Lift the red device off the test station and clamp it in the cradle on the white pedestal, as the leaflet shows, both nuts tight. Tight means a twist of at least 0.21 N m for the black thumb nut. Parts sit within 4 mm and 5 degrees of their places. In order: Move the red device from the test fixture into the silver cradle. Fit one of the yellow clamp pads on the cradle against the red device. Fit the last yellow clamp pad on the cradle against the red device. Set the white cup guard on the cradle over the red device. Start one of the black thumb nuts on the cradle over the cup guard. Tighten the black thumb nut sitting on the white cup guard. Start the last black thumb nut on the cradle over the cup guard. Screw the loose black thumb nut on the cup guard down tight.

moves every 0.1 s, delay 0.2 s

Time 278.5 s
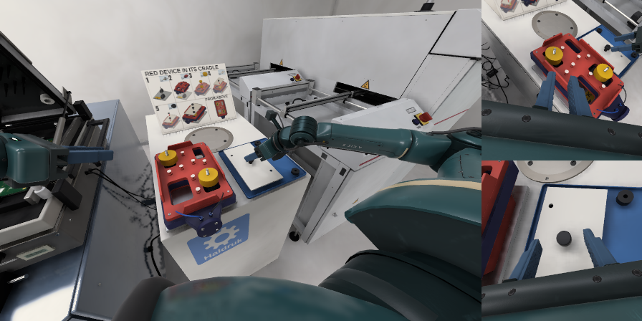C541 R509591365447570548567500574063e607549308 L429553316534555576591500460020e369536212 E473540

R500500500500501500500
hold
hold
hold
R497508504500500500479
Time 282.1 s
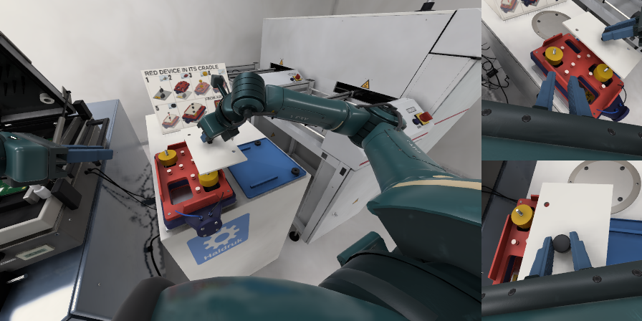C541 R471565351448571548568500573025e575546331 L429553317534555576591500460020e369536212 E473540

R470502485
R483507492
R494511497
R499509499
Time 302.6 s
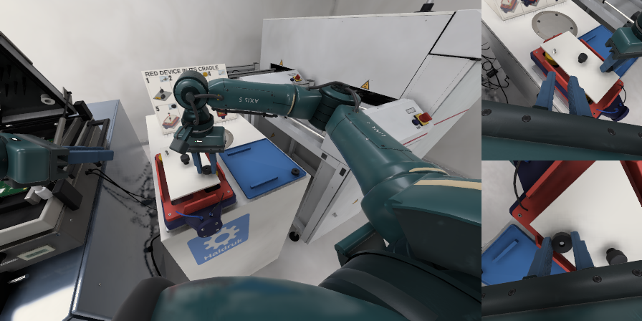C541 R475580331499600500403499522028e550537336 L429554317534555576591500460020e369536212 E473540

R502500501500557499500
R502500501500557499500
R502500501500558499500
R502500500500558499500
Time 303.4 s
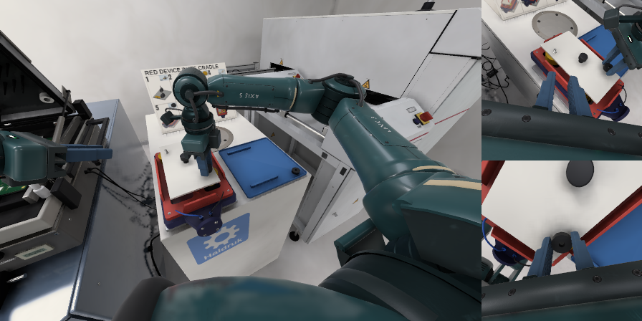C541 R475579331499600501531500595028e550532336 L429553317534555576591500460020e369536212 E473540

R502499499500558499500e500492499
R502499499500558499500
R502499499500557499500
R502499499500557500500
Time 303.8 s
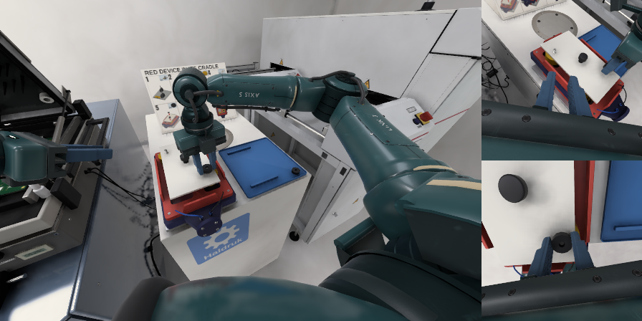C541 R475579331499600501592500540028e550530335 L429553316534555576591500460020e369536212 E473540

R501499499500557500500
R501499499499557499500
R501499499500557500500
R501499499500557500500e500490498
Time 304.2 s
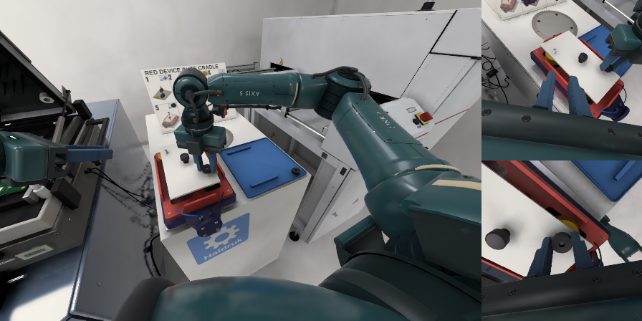C541 R475579331500600501591501460028e550529335 L429553316534555576591500460020e369536212 E473540

R501499499500554500500
R500499499500534500500
R500499500500513500500
hold
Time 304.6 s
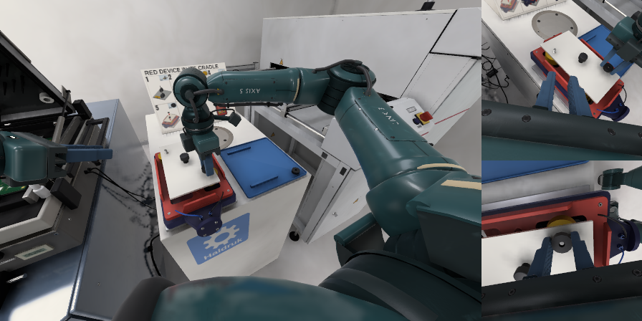C541 R475579331500600500537501407028e551526335 L429553316534555576591500460020e369536212 E473540

hold
R500499500500477500510
R500499500500454500509
R500499500500443500500
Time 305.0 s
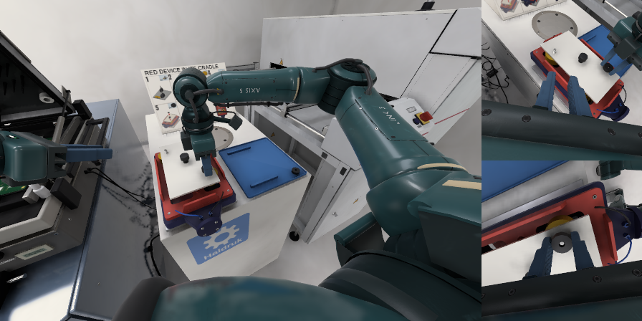C541 R475579331500600500532501405028e551526335 L429552316534555576591500460020e369536212 E473540

R500500500499443500500
R500500500500443500500
R500501499500443500500
R501501499500443500500
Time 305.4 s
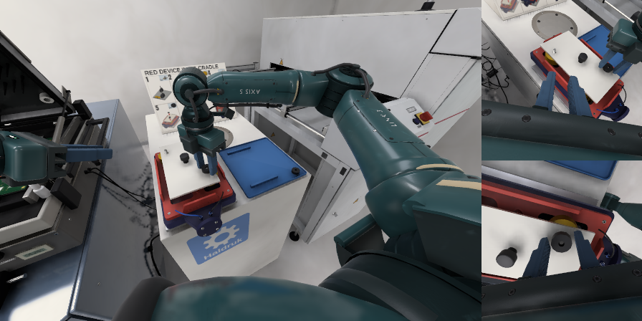C541 R475578331500600500592500461037e550529335 L429553316534555576591500460020e369536213 E473540

R500500500500443500500
R500500500500442500500
R500500500500442500500e498500500
R500500500500443500500
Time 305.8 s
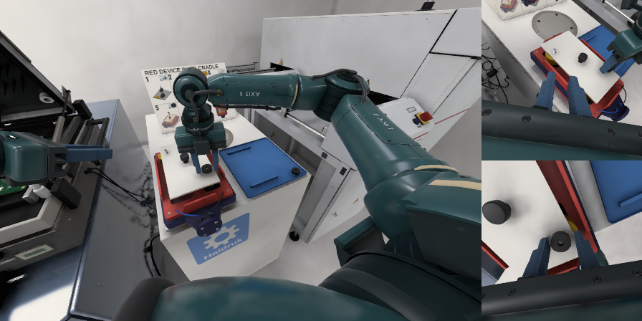C541 R475579331500600500591500542037e550532335 L429553316534555576591500460020e369536213 E473540

R500499500500443500500
R500500500500443500500
R500500500499443500500
R500501500499443500500
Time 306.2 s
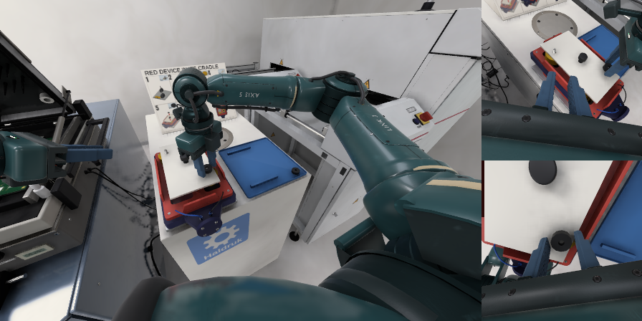C541 R475579331500600501530500595037e550532336 L429553316534555576591500460020e369536213 E473540

R500500500500443500500
R500500500500443500500
R500500500500443500500
R500500500499443500500
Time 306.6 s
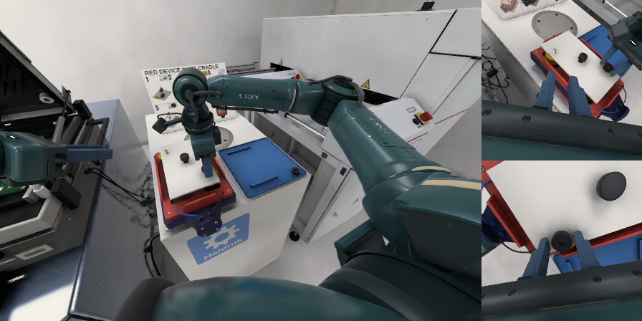C541 R475579331500600501450500587037e550535336 L429553316534555576591500460020e369536212 E473540

R500500500499443500500e500500500
R500500500500443500500
R500500500500443500500
R500500500499442500500
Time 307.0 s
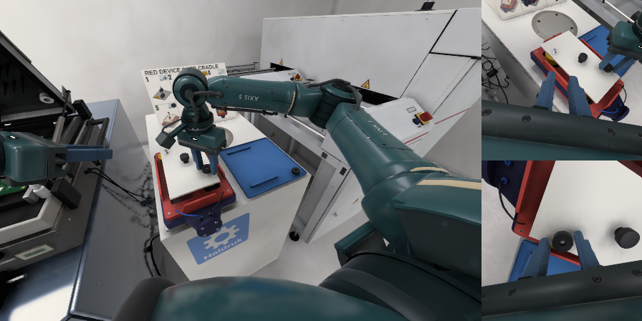C541 R475579331500600500402500521037e550535336 L429553317534555576591500460020e369536212 E473540

R500500500499442500500
R500500500500443500500
R500500500500443500500
R500500500500443500500
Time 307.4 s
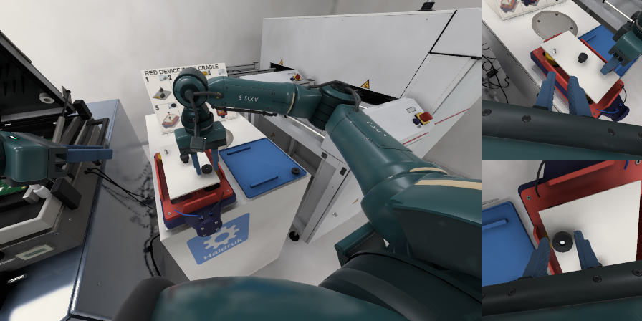C541 R475579331500600500413500450037e549537336 L429553316534555576591500460020e369536212 E473540

R500500501500447500500
R500500500500466500500
R500500500500487500500
hold
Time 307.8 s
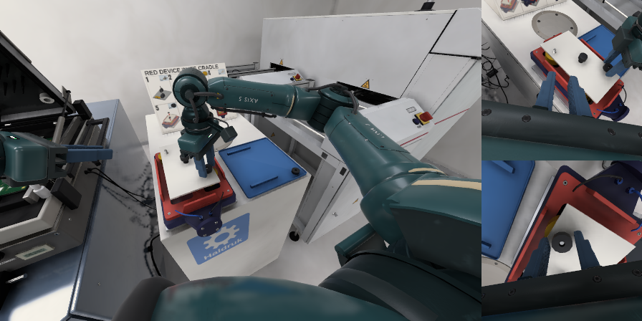C541 R475579331500600500483500401037e549538336 L429553316534555576591500460020e369536212 E473540

R500500500500500500500
hold
R500500500500504500463
R500500500500523500500e502497500
R500500500500544500500
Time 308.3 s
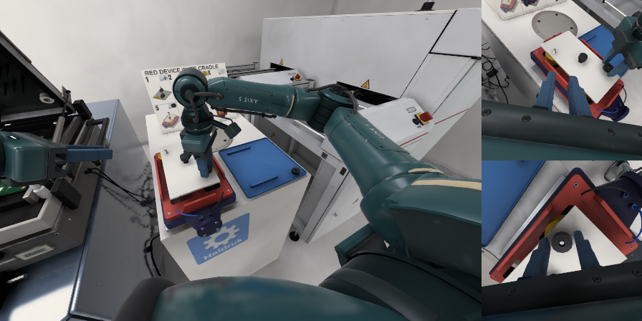C541 R475579331500600500487500401037e549538336 L429553316534555576591500460020e369536212 E473540

R500500500500555500500
R500500500500557500500
R500500501500557500500e501496500
R500500501500557500500
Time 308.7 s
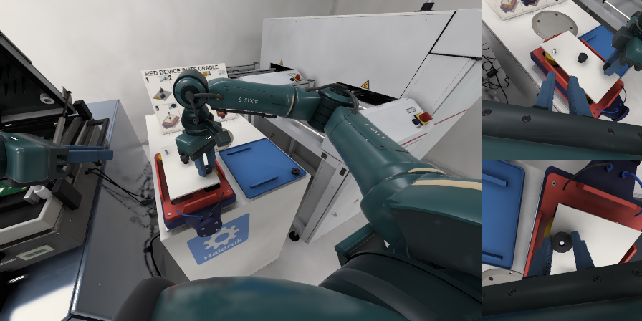C541 R475579331500600500432500427029e549538336 L429553316534555576591500460020e369536212 E473540

R501500501501558500500
R501500501501558500500
R501500501500557499500e500494499
R501500501500557499500
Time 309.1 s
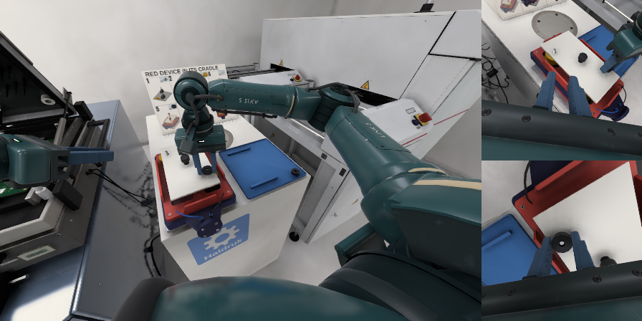C541 R475580331500600500400500491029e550537336 L429554316534555576591500460020e369536212 E473540

R501500501501557499500
R502500501500557499500
R502500501500557499500
R502499501500558499500
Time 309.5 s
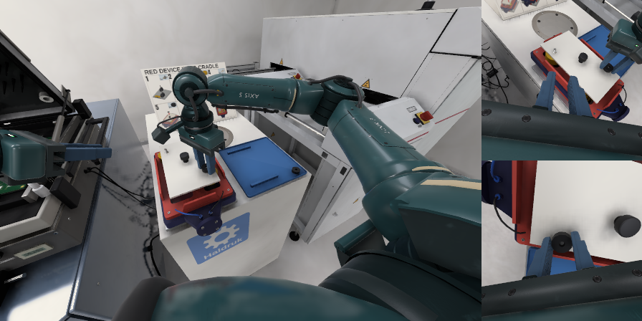C541 R475578331499600500426499568029e550534336 L429552317534555577591500460020e369536213 E473540

R502499500500558499500
R502499500500557499500
R502499500500557499500
R502499500500557499500e500492499
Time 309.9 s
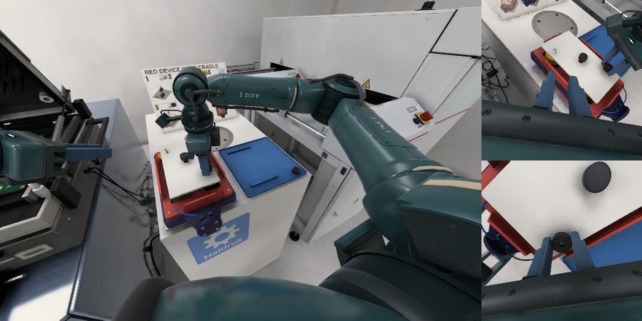C541 R475578331499600500511500599029e550533336 L429552316534555576591500460020e369536213 E473540

R502499500500557499500
R502499499500557499500
R502499499500557499500
R502499499500558499500
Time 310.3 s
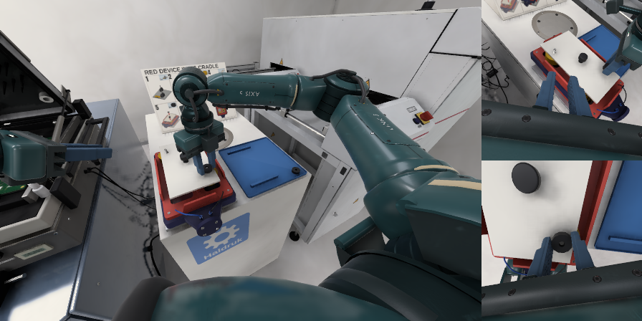C541 R475578331499600501581500559029e550530335 L429552316534555576591500460020e369536213 E473540

R502499499499557499500
R501499499499557499500
R501499499500557499500
R501499499500557499500
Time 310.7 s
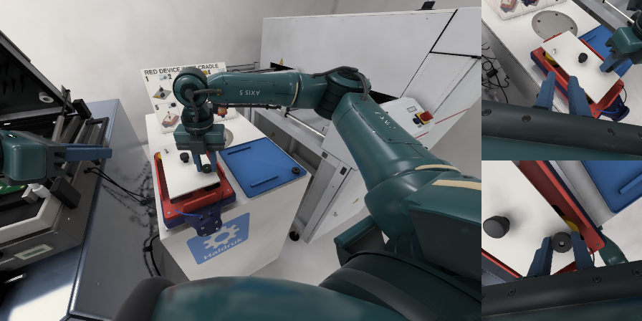C541 R475578331499600500598501480029e551529335 L429552316534555576591500460020e369536212 E473540

R501499499500557499500e500491499
R501499499500554499500
R500499499500534499500
R500499500500513500500
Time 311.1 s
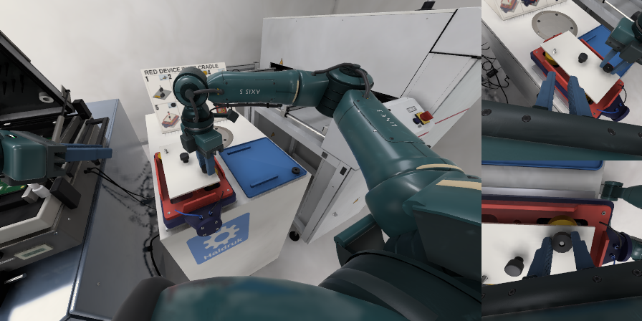C541 R475579331499600501551501414029e551527335 L429553317534555576591500460020e369536212 E473540

hold
hold
R500499500499477500510
R500499500499453500508
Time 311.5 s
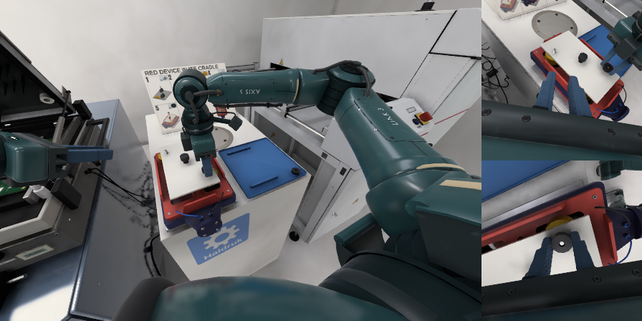C541 R475579331500600501532501405029e551527335 L429553316534555576591500460020e369536212 E473540

R500500499500443500500
R500500500500443500500
R500500500500443500500
R500500500500443500500
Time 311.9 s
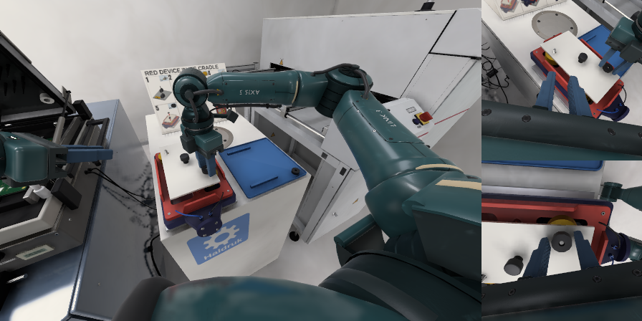C541 R475579331500600500582500443037e550529335 L429553316534555576591500460020e369536212 E473540

R500500500500443500500
R500500500500443500500e499501500
R500500500500443500500
R500500500499442500500
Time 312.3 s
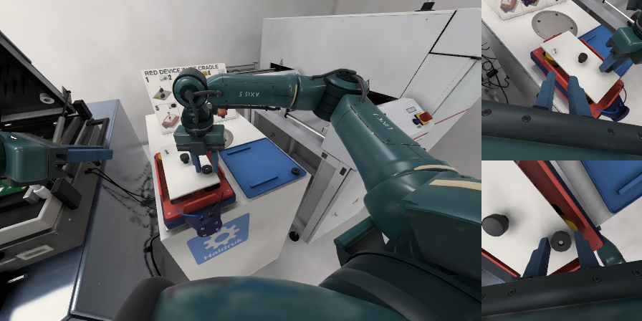C541 R475579331500600500598500522037e550531335 L429553316534555576591500460020e369536212 E473540

R500500500499443500500
R500500500500443500500
R500500500500443501500
R500501500500443500500
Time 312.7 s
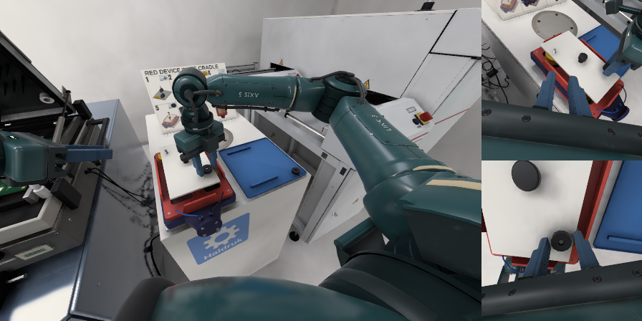C541 R475579331500600500549500587037e550533336 L429553316534555576591500460020e369536212 E473540

R500500500500443500500
R500500500499443500500
R500500500499442500500e501500500
R500500500500443500500
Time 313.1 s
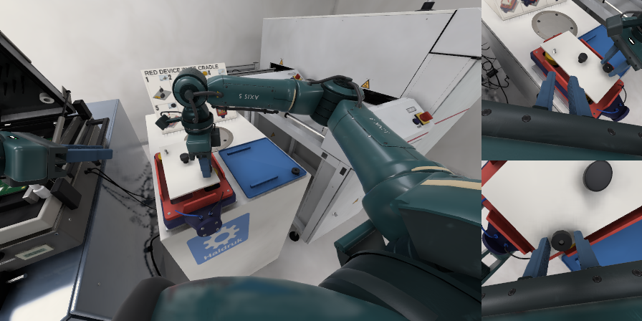C541 R475579331500600500469500595037e550535336 L429553316534555576591500460020e369536212 E473540

R500500500500443500500
R500500500500443500500
R500500500499443500500
R500500500499443500500
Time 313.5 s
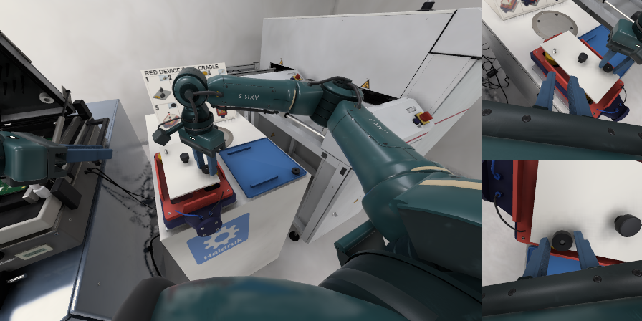C541 R475579331500600500409500540037e549535336 L429553316534555576591500460020e369536213 E473540

R500500500500443500500
R500500500500443500500
R500500500500443500500
R500500500500443500500
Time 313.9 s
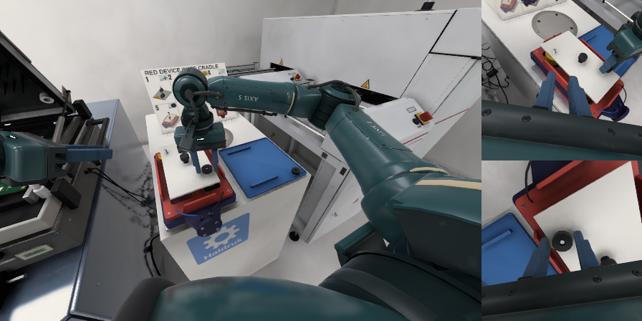C541 R475579331500600500408500460037e549537336 L429553316534555576591500460020e369536212 E473540

R500500500500442500500e501500500
R500500500499446500500
R500500500499466500500
R500500500500487500500
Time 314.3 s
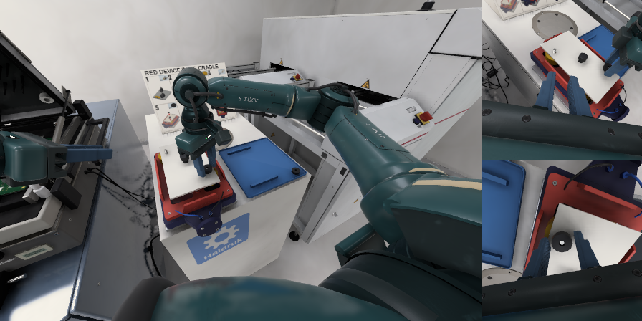C541 R475579331500600500468500405037e549537336 L429553316534555576591500460020e369536213 E473540

hold
hold
R500500500500523500463
R500500500500546500500
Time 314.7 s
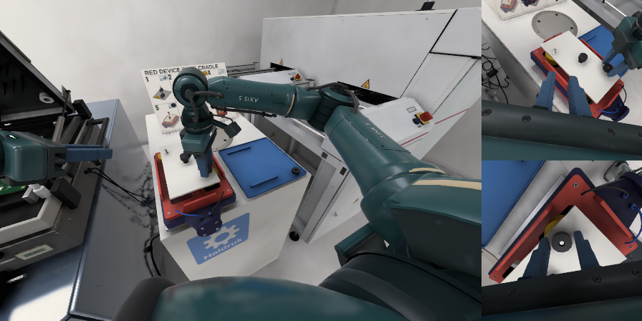C541 R475579331500600500488500401037e549538336 L429552317534555576591500460020e369536213 E473540

R500500500500557500500
R500500500500557500500
R500500500500558500500e501496500
R501500501500558500500
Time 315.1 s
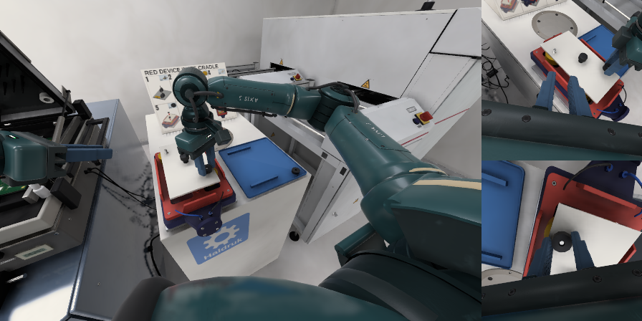C541 R475579331500600500432500427029e549537336 L429552317534555576591500460020e369536213 E473540

R501500501501557499500
R501500501500557499500
R501500501500557499500
R501500501501557499500e500493499
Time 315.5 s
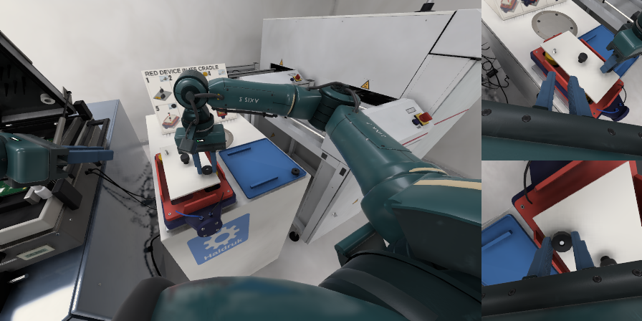C541 R475579331499600500400499501029e550537336 L429553316534555576591500460020e369536213 E473540

R501500501501558499500
R502500501500558499500
R502500501500557499500
R502500500500557499500
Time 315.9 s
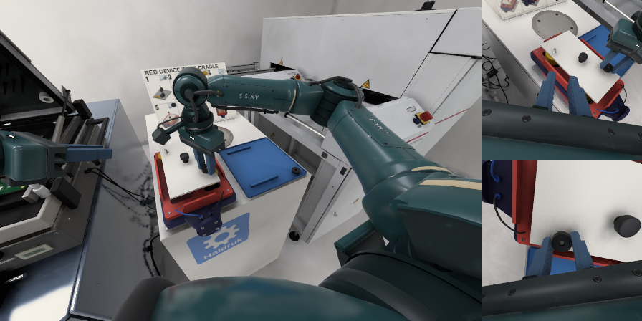C541 R475578331499600500434499575029e550534336 L429552316534555577591500460020e369536213 E473540

R502499500500558499500
R502499500500557499500
R502499500500557499500
R502499500500557499500e499492499
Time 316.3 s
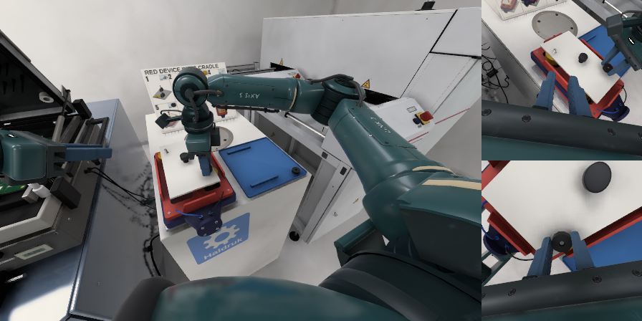C541 R475578331499600500511500599029e550533336 L429552316534555576591500460020e369536212 E473540

R502499500500557499500
R502499499500558499500
R502499499500558499500
R502499499499557499500
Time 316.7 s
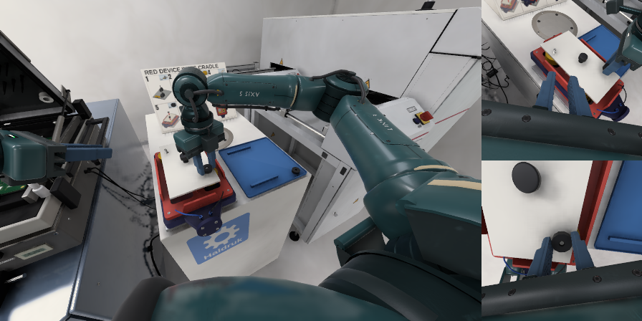C541 R475578331499600501581500559029e550531335 L429552316534555576591500460020e369536213 E473540

R501499499500557499500
R501499499500557499500
R501499499500557500500
R501499499500557500500e501492499
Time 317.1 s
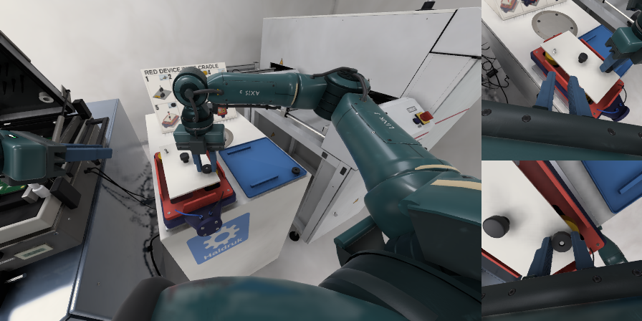C541 R475578331500600500598501480029e550529335 L429552316534555576591500460020e369536212 E473540

R501499499500557499500
R501499499500554500500
R501499499500534500500
R500499500500513500500
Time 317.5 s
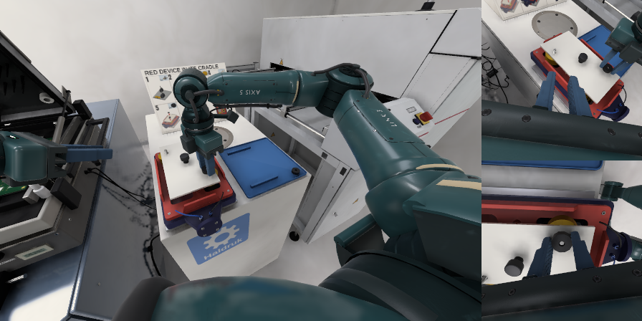C541 R475579331500600500551501414029e551528335 L429553316534555576591500460020e369536212 E473540

hold
hold
R500499500500478500510
R500499500500455500508
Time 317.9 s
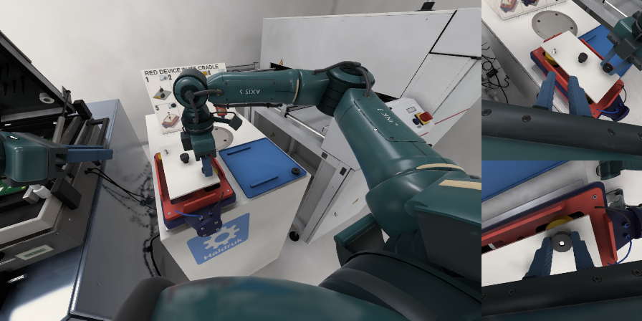C541 R475579331500600500533500405029e551527335 L429553316534555576591500460020e369536212 E473540

R501500500500445500500
R500500500500444500500
R500500500500444500500
R500500500500445500500
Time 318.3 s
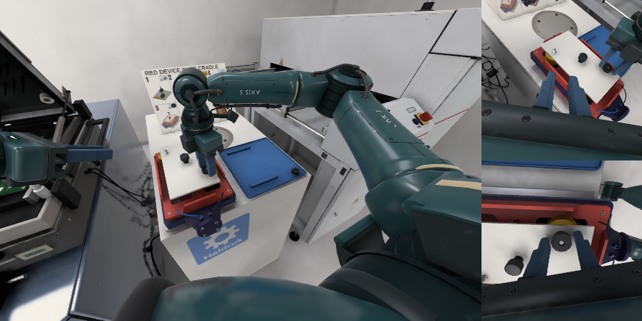C541 R476579331499600500581501441037e551529335 L429553316534555576591500460020e369536212 E473540

R500500500500445500500e499501500
R500500500500444500500
R500500499500444500500
R500500499500445500500
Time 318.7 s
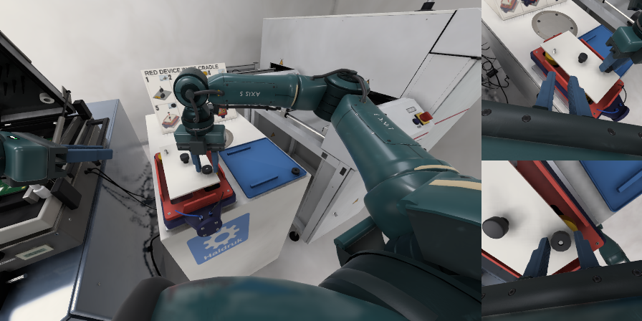C541 R475579331500600500598500518037e550530335 L429553316534555576591500460020e369536212 E473540

R500501500500445500500
R500500501500444500500
R500500500500444500500
R500500500499445500500
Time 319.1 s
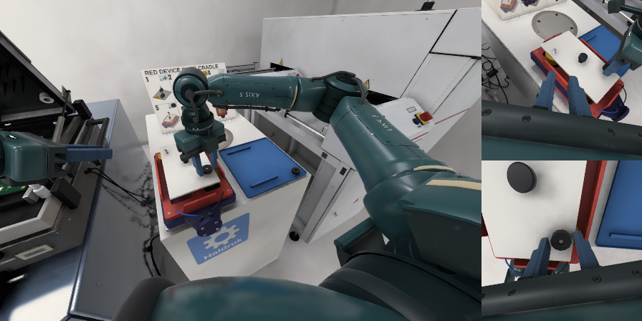C541 R475579331500600500555500584037e550533336 L429552317534555576591500460020e369536213 E473540

R500500500499445500500
R500500500500444500500e499500500
R500500500500444500500
R500500500500445500500
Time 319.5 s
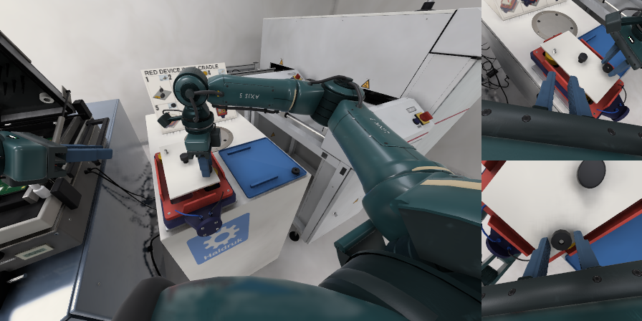C541 R475579331500600500487500599037e550534336 L429553316534555576591500460020e369536213 E473540

R500500500500445500500
R500500500500444500500
R500500500500444500500
R500500500499444500500
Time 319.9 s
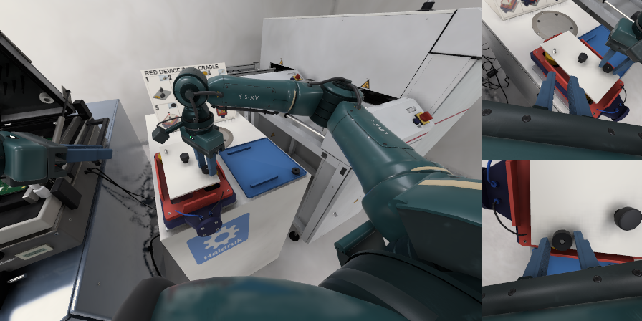C541 R475579331500600500419500559037e550535336 L429553316534555576591500460020e369536212 E473540

R500500500499445500500
R500500500500449500500
R500500500500467500500
R500500500500487500500
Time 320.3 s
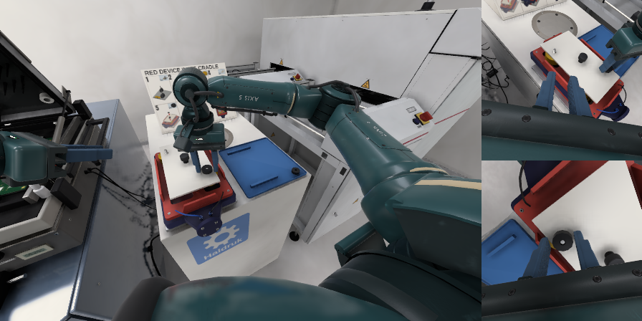C541 R475579331500600500404500473037e549537336 L429553316534555576591500460020e369536212 E473540

hold
hold
R500500500500522500463e502496500
R500500500500543500500
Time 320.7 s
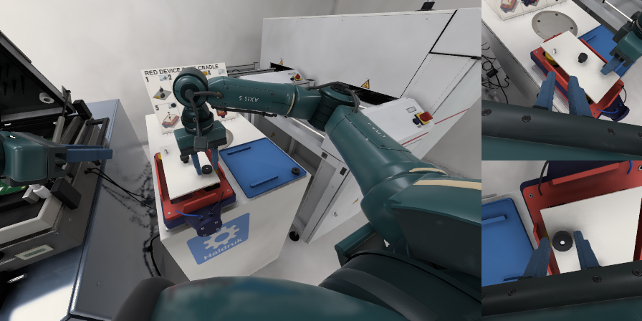C541 R475579331500600500411500454037e549537336 L429553316534555576591500460020e369536212 E473540

R500500500500553500500
R501500501500554500500
R501500501500553499500
R501500501500553499500e500493499
